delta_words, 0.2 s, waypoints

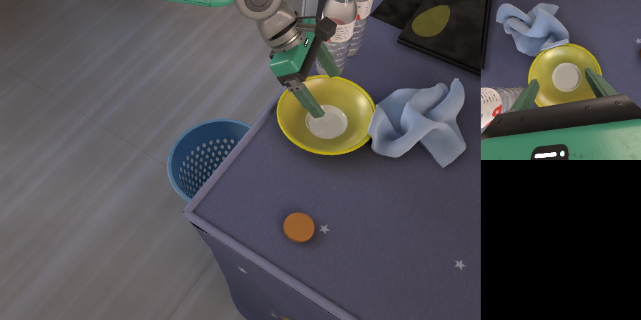R 126 623 526, 54 81 -22, -37 0 -93, 90. Camera 1384, -3 85 52, 100 4 0

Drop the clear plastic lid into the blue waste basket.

R right 2 down 17 near 4 ccw 1
